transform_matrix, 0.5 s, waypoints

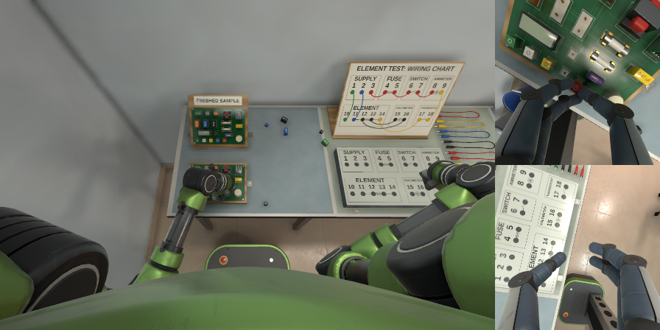R 299 -551 206, -5 -42 -90, -94 -29 19, 34, tips 0 -26 145, 12 25 146, -12 25 146. L 358 96 10, 0 12 -99, 46 -88 -10, 0, tips 0 9 144, 12 -13 147, -12 1 142. Base. Head 0 65. Camera 92 -1 851, 42 0 -91, 0 -100 0
right matrix: 0.349 -0.936 -0.054 0.299 -0.856 -0.295 -0.424 -0.551 0.381 0.195 -0.904 0.206; gripper: 0.034; thumb: 0.000 -0.026 0.145; index: 0.012 0.025 0.146; middle: -0.012 0.025 0.146
left matrix: 0.890 0.457 -0.002 0.358 0.454 -0.884 0.115 0.096 0.051 -0.104 -0.993 0.010; gripper: 0.000; thumb: 0.000 0.009 0.144; index: 0.012 -0.013 0.147; middle: -0.012 0.001 0.142
base: 0.000 0.000 0.000
head: -0.002 1.135

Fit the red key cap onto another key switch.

right matrix: 0.349 -0.936 -0.054 0.298 -0.856 -0.295 -0.424 -0.551 0.381 0.194 -0.904 0.206; thumb: 0.000 -0.027 0.145; index: 0.012 0.025 0.147
left matrix: 0.881 0.473 0.004 0.360 0.468 -0.872 0.142 0.093 0.070 -0.123 -0.990 0.007; thumb: 0.000 -0.003 0.139; index: 0.012 0.007 0.137; middle: -0.012 0.005 0.140
